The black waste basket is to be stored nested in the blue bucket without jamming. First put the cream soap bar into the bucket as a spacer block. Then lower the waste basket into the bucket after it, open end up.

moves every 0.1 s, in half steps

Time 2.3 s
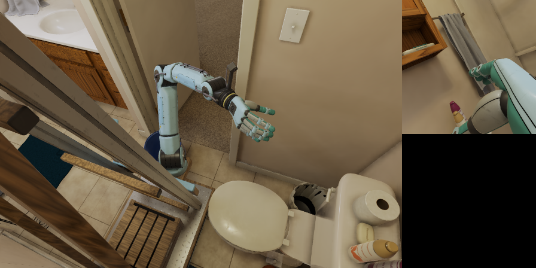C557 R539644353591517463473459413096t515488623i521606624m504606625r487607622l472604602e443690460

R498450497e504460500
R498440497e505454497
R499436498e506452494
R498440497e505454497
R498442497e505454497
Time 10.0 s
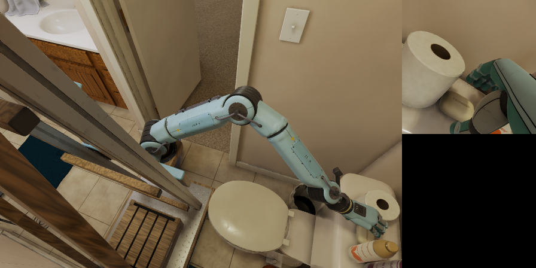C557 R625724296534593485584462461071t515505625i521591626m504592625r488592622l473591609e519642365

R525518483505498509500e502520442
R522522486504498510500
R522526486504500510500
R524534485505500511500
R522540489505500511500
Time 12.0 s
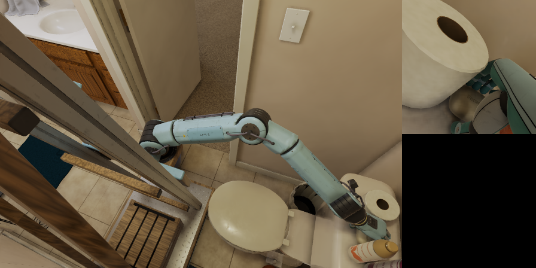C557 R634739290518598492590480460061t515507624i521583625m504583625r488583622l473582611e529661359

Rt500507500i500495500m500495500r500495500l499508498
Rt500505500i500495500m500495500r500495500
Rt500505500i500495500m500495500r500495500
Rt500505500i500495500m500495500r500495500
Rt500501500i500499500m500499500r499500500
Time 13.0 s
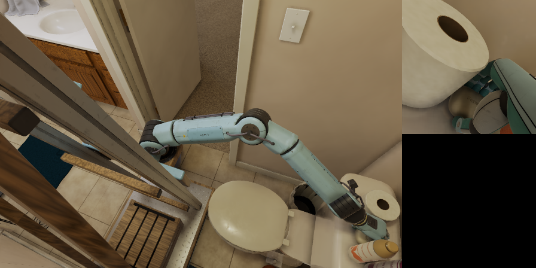C557 R634739290518598492589480460047t515515624i521577625m504577625r487578622l472589609e529661359

Rl500498501
hold
Rm500493499
R497498499t500522496l500501500
R492478502499500498500
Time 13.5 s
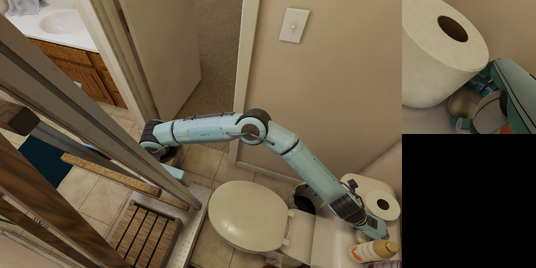C557 R634739290518598492589480460047t515515624i521576625m504577625r487577621l472588610e529661359

R483456506498500497500
R470442512496500490500e463430501
R460446515495502489500e448414487
R459458518495502489500e442416475
R463466520495500489500e447432471
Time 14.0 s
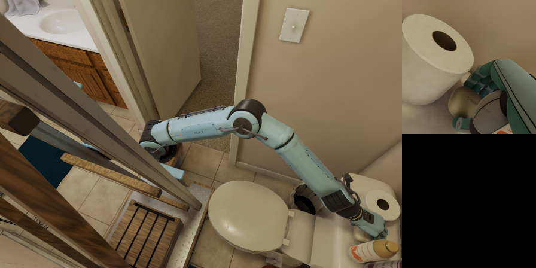C557 R629731292523597489588474460047t515514624i521576625m504577626r487577621l472588610e521647358

R468476517496500490500e459450483
R469482514495500491500e473464502
R466488516495500491500e493476542
R459486518494502490500
R450482526492502484500
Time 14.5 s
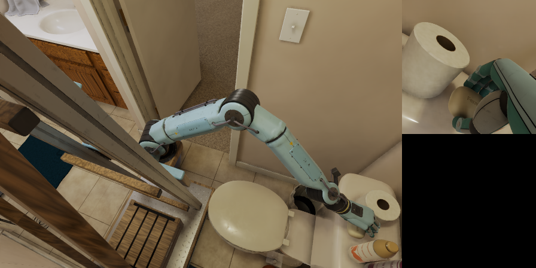C557 R622727297531594486585466461047t515514624i521576625m504577626r487577621l472588610e516639362

R441472529492502479500
R428468535489502474500
R421464536488504472500t499522496i499488498r501497500
R428470532487504475500
R443476526490504480500
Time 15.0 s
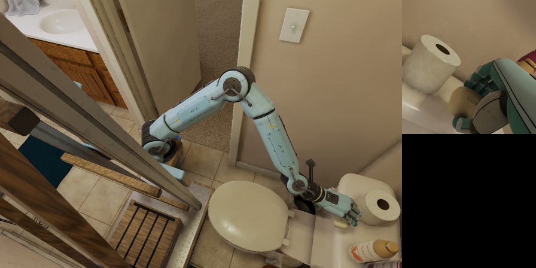C557 R609721304546586478578449463047t515514624i521576625m504577626r487577622l472588610e516636386

R466486514495502489500
R484492508499500494500
R496496500
hold
hold
hold
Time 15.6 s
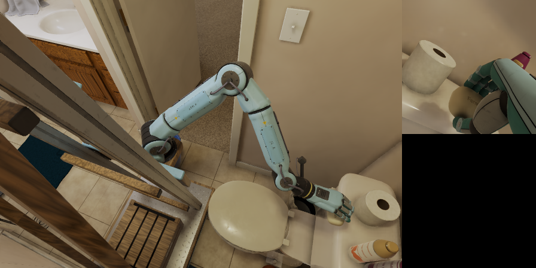C557 R604719306552582475574443464047t515514624i520576625m504577626r488577622l472588610e515636390

hold
R496496498
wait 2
R497496499
hold
R497496499
hold
R492502517499500498500
R480514548498500497500
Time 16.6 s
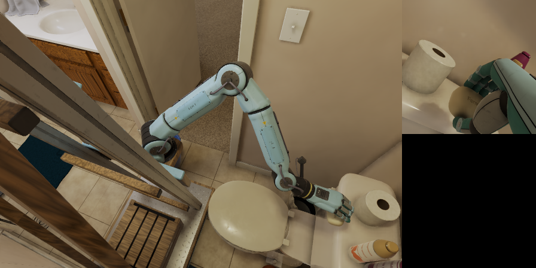C557 R604719306552582475573443464047t515514624i520576625m504577626r488577622l472588610e515635390

R469528583496502493500e498516581
R459538609495502491500e495526606
R453544623495502491500e491532618
R449546627495502491500
R448548626495502491500
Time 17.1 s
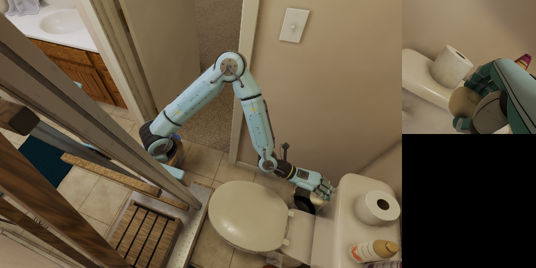C557 R596727329556578472570437465047t515514624i520576625m504577626r488577622l472588610e513640412

R445550625495502491500
R443552622495500491500
R441552621496500493500
R438554618496500493500
R436556617496502493500e447564617
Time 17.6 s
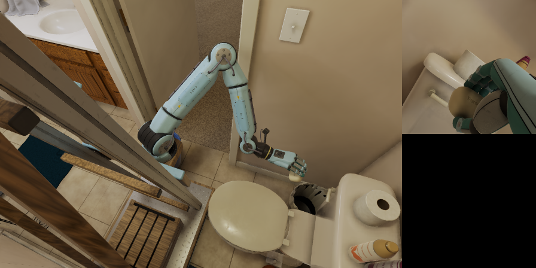C557 R584739356560573468565432467047t515514624i520576625m504577626r488577622l472588610e506650437

R434560614496500493500
R430562611496500493500
R427564606497500495500
R423568604497500495500
R418570595t498522496m501492498
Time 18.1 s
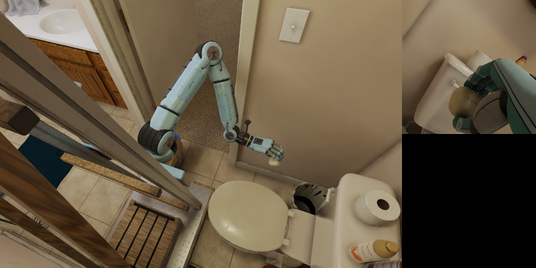C557 R569753381564569466562428469047t515514624i520576625m504577626r488577622l472588610e493666461

R413572588498498497500
R411574580
R406578572500498500500
R402580565503498501500
R396580559501496502500
